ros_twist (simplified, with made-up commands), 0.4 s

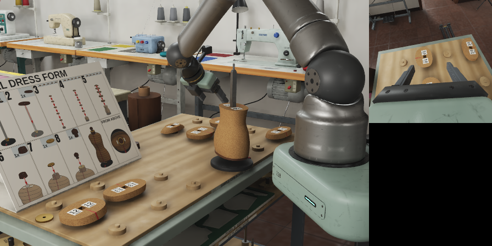R 102 -603 128, -59 -38 -71, -55 84 1, 84. Base. Camera 580 881 492, -24 -93 -27, -97 25 -1

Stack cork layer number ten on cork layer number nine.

twist: {linear: {x: -0.077, y: -0.123, z: -0.088}, angular: {x: 0.00, y: -0.01, z: 0.27}}
gripper: {position: 0.084}
cmd_vel: {linear: {x: 0.000, y: 0.000}, angular: {z: 0.000}}
